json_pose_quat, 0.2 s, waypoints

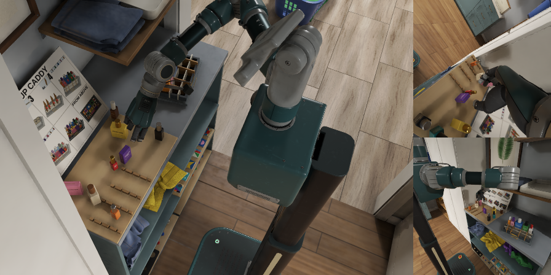R 439 -64 205, 29 4 -96, -17 99 -1, 44, tips 15 17 125, 24 76 126, 6 77 126, -10 40 66, -21 39 59. Base. Camera 42 571 1321, 15 -52 -84, -93 -36 6
{"arm": {"position": [0.439, -0.064, 0.205], "rotation": [0.148, -0.083, 0.985, 0.008], "gripper": 0.044, "thumb": [0.015, 0.017, 0.125], "index": [0.024, 0.076, 0.126], "middle": [0.006, 0.077, 0.126], "ring": [-0.010, 0.040, 0.066], "little": [-0.021, 0.039, 0.059]}, "base": [0.000, 0.000, 0.000]}

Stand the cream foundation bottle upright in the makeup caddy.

{"arm": {"position": [0.456, -0.016, 0.204], "rotation": [0.161, -0.161, 0.973, 0.025], "ring": [-0.010, 0.039, 0.066], "little": [-0.021, 0.039, 0.058]}}
